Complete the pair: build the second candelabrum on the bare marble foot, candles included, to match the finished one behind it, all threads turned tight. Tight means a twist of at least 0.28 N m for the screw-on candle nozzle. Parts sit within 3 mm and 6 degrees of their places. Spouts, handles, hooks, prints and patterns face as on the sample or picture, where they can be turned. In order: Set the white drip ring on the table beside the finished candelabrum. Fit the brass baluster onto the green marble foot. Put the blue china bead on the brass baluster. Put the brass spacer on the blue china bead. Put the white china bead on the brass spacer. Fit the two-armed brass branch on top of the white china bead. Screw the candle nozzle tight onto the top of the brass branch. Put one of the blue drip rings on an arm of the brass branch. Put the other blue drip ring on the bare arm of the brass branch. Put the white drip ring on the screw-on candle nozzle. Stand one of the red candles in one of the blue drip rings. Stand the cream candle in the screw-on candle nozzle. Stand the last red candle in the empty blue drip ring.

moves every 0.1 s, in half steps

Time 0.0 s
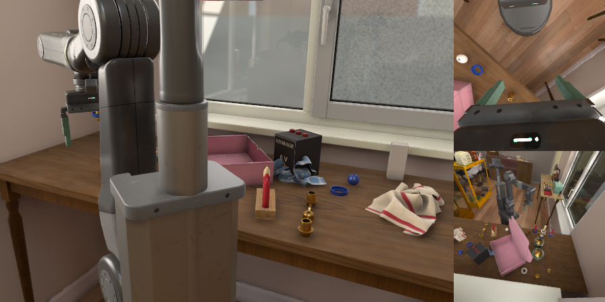C518 R418569479500600500412500452110e462500398

hold
R500496500
R500488500e500488500
R500476498e500474500
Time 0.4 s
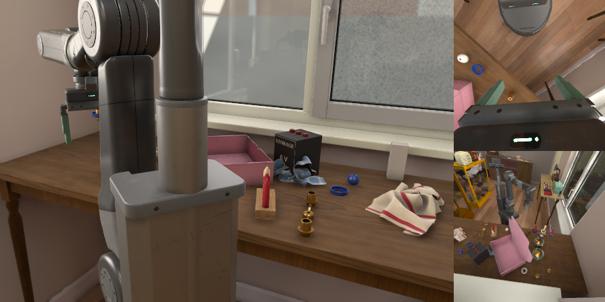C518 R418567479500600500412500452110e462499398

R500466498e500464500
R500456500e500460500
R500448500e500458500
R500450498e500458498
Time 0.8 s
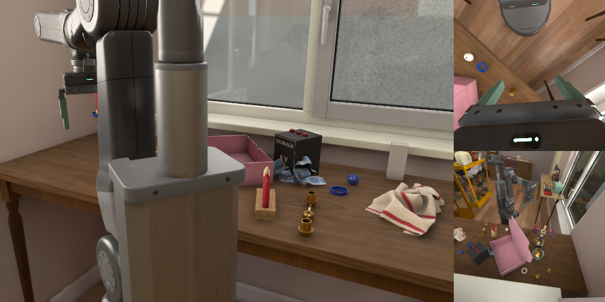C518 R418557479500600500412500452110e462490398

R500456498e500460500
R502460500e500460500
R502460500e500460500
R500462500e500460500
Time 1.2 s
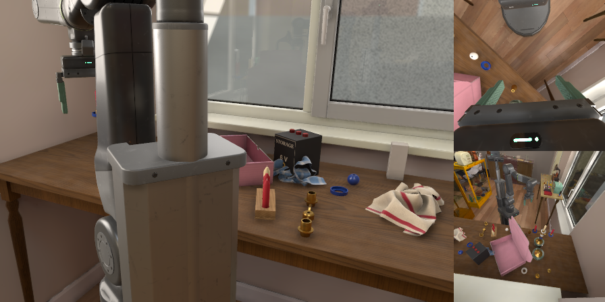C518 R418548479500600500412500452110e462481398

R500462500e500460500
R500460500e500460500
R500460498e500460500
R500462498e500460500
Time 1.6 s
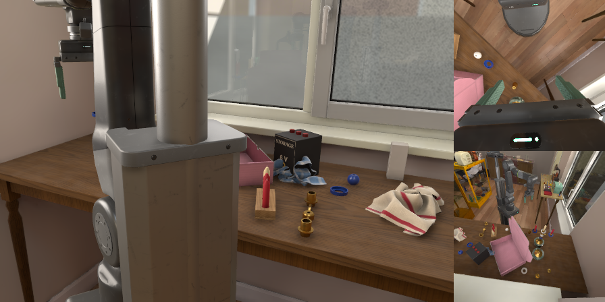C518 R418540479500600500412500452110e462472398

R500460500e500460500
R500460500e500460500
R502460500e500460500
R502462498e500460500
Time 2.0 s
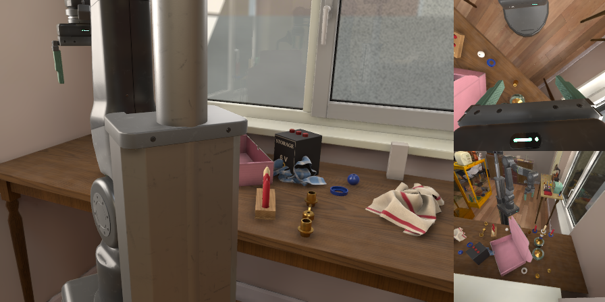C518 R418530479500600500412500452110e462463398

R500464498e500460500
R500472500e500460502
R500484500e500474502
hold
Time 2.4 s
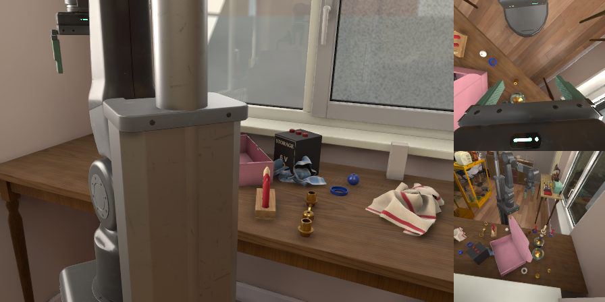C518 R418525479500600500412500452110e462455398

hold
hold
hold
hold
B502502498
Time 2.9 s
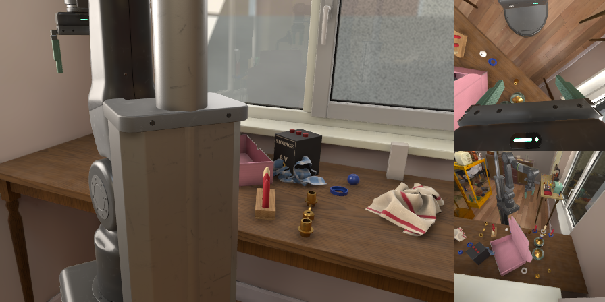C518 R418525479500600500412500452110e462455398

B505506494
B510511489
B514515484
B519520480
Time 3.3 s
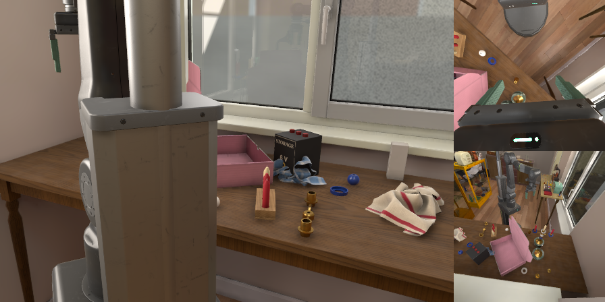C518 R416525482500600500411500455110e457455400

B523524476
B527528471
B530531466
B534535463
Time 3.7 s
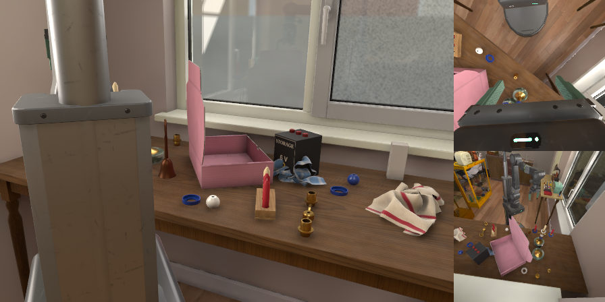C518 R407525492500600500406500465110e442455406

B537538460
B540541457
B543543454
B545546451
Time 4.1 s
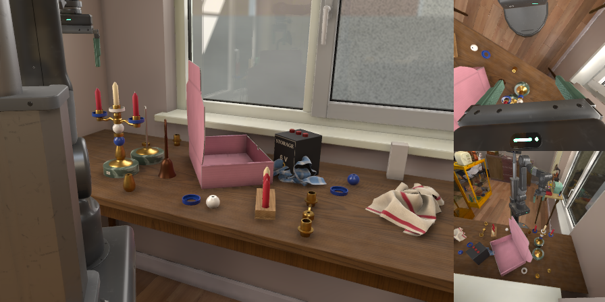C518 R398525508500600500402500478110e421455417

B547547449
B548548448
B549549448
B550550447
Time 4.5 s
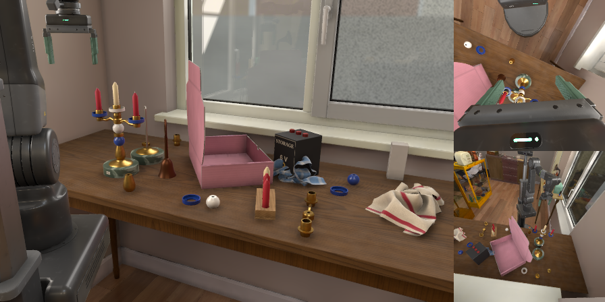C518 R391525525500600500400500492110e399455434

B550550446
B550550446
B549550447
B548548449
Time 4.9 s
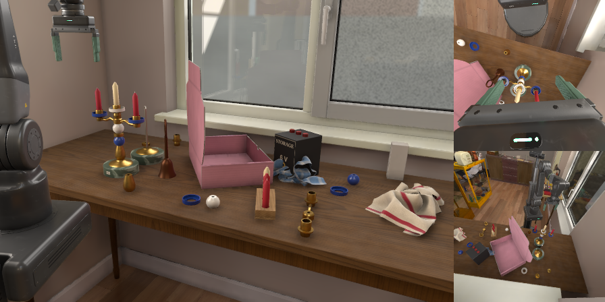C518 R385525550500600500401500511110e378455456

B546547451
B544545452
B542543454
B540540457
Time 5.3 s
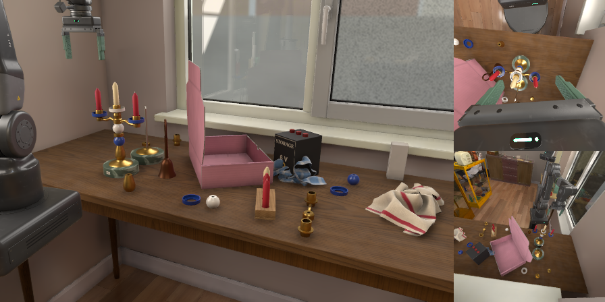C518 R384525569500600500403500525110e363455477

B537537461
B533534464
B529530468
B525526472
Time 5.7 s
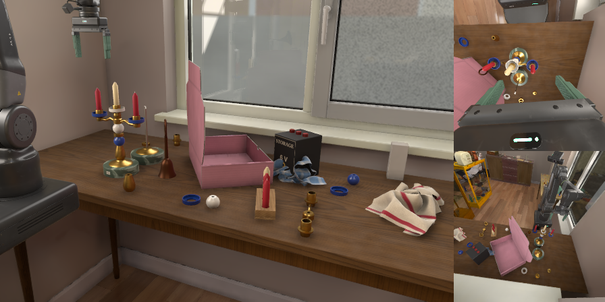C518 R385525583500600500406500535110e354455495

B521523477
B517519481
B513514485
B509509490
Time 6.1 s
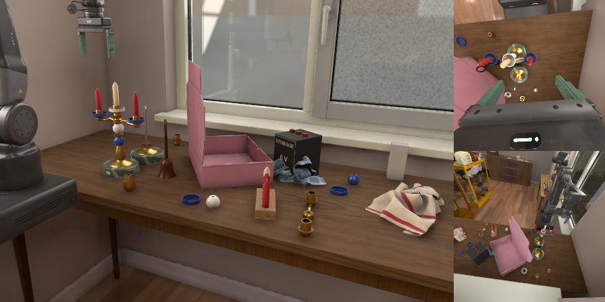C518 R386525591500600500409500541110e350455506

B504504495
hold
hold
hold
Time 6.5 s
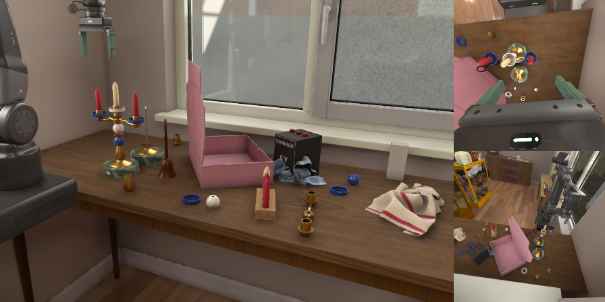C518 R387525590500600500409500541110e349455507

hold
R500500500500500500466
R506506505502504500500
R515516510504508498500
R530532521506516497500
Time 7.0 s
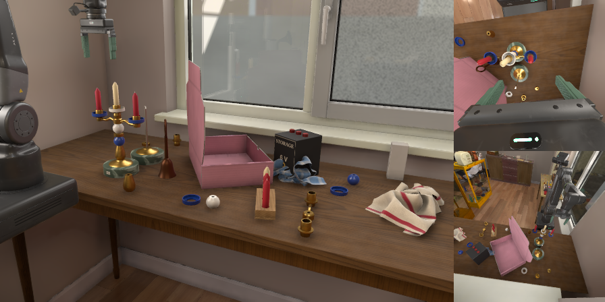C518 R388527592500600501410500544104e350455508

R541546531509522495500
R550556540511528493500
R556560542511530491500
R558562542511532489500
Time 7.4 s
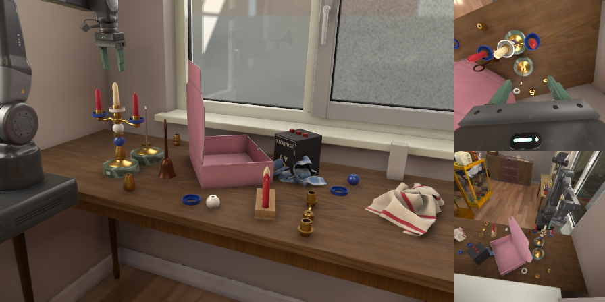C518 R399539600506600508421500561076e353456517

R556562542511532489500
R556560540511532489500
R556562542511532487500
R558562542509532487500
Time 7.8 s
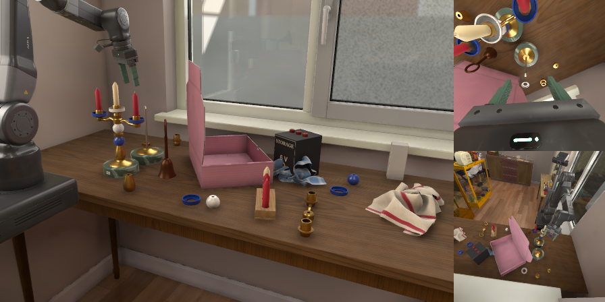C518 R411553610517598513438500579076e358459530

R558562542509532487500
R558560542509530487500
R556560540508530485500
R556560542506532485500
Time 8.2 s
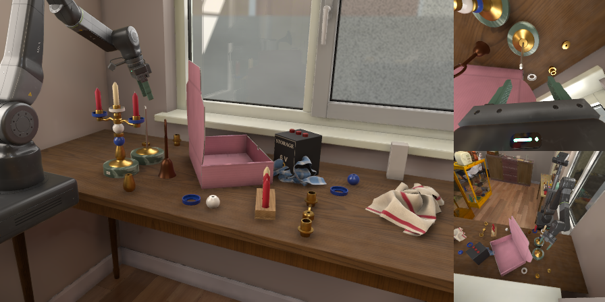C518 R424567620529595513459500591076e365465545

R556562542506532485500
R556562540506532485500
R556562540504532484500
R554562538504532484500
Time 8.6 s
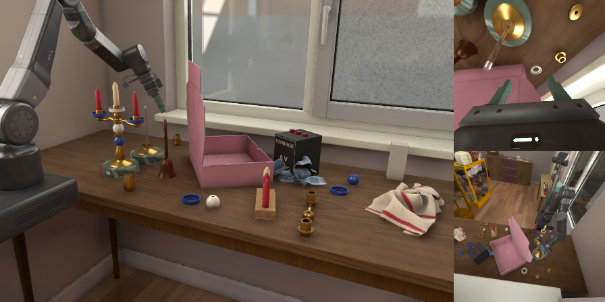C518 R437581629542591507483501598076e372475562

R554564538504530484500
R552564538502530484500
R552564536500532484500
R550566536500532484500
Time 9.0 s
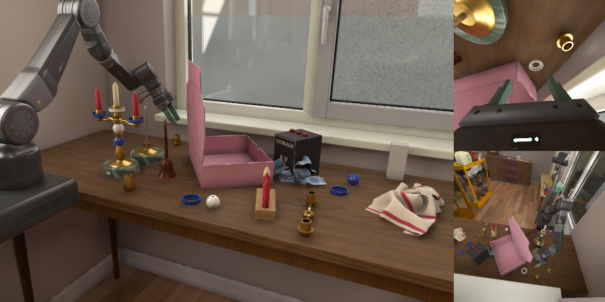C518 R449596638552585496507500600076e379491579

R549566533498530486500
R545562531497528488500
R537554526499524488500
R526538517499518490500
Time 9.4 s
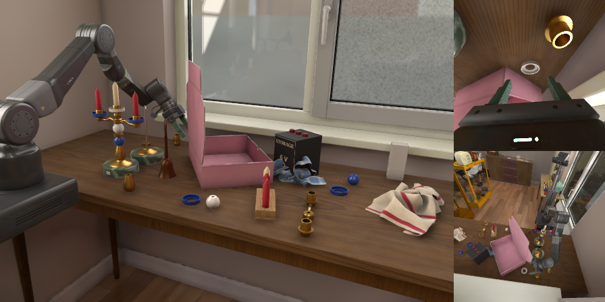C518 R459610645558579482529500596076e385512592

R515522510499510494500
R506510505
hold
R498498498500500500500
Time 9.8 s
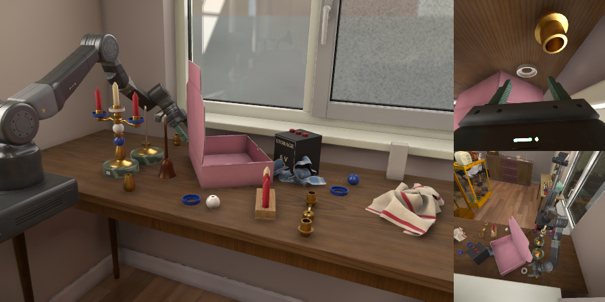C518 R461614647559578479533500594076e387518594

hold
R500500498
R506506497
R513514491
R521526488
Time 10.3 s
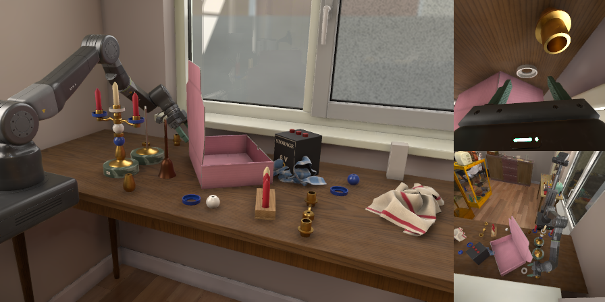C518 R462615647559578479533500594076e388519595

R528536487
R526534487
R519526490
R515518492
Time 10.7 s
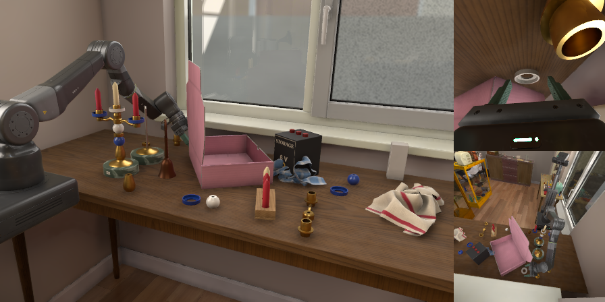C518 R468623644559578479533500594076e392524595

R511514493
R504506496
hold
hold
R498498498500500500460
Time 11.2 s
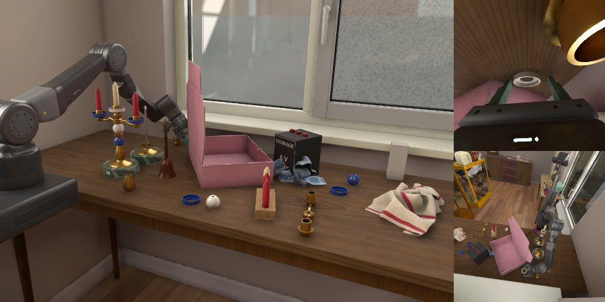C518 R470625644559578479533500594076e393526595

R500500498500500500460
R500500498500500500460
hold
R498498498500500500460
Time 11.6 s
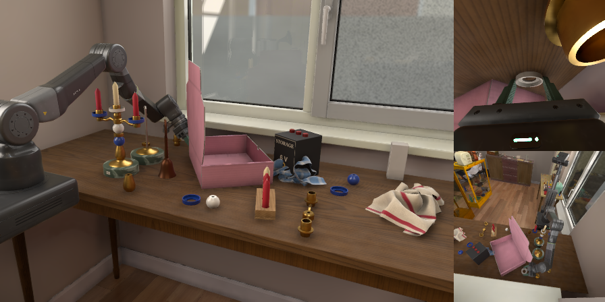C518 R470625643559578479533500594056e393526595

R498498498502500500490
R498498500502500500490
R500498500500500500490
hold
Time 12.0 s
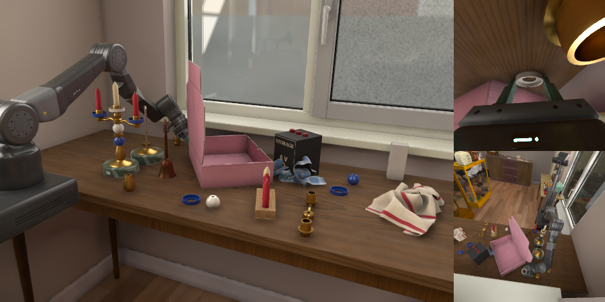C518 R470625644559578479533500594056e393526595

R498498498
hold
hold
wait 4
R498496496
